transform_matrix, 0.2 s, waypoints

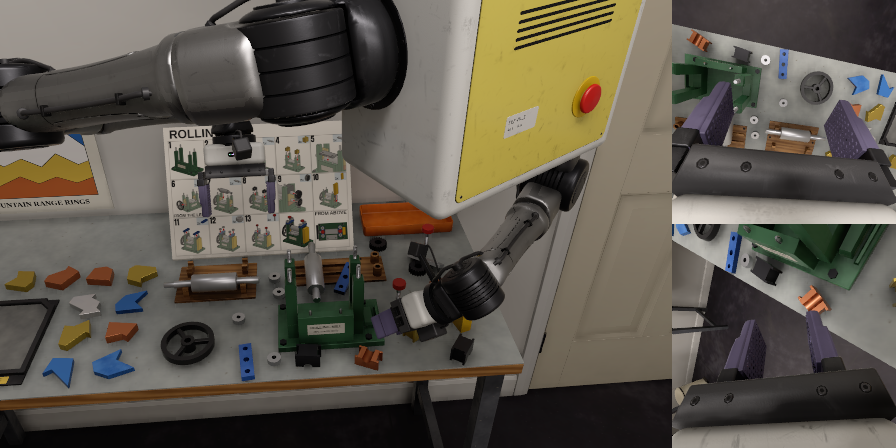R 99 33 125, 61 39 -69, 9 -90 -43, 43. L 316 186 310, -40 24 -88, 50 87 0, 94. Base. Camera -422 521 830, 66 -48 -57, -59 -81 -1
right matrix: 0.789 0.090 0.608 0.099 -0.197 -0.900 0.389 0.033 0.582 -0.426 -0.692 0.125; gripper: 0.043
left matrix: -0.766 0.501 -0.404 0.316 0.442 0.866 0.236 0.186 0.467 0.002 -0.884 0.310; gripper: 0.094
base: 0.000 0.000 0.000

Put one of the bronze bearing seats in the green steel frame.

right matrix: 0.674 0.344 0.654 0.114 0.050 -0.904 0.424 0.035 0.737 -0.253 -0.626 0.117
left matrix: -0.766 0.501 -0.404 0.316 0.442 0.866 0.235 0.186 0.467 0.002 -0.884 0.310
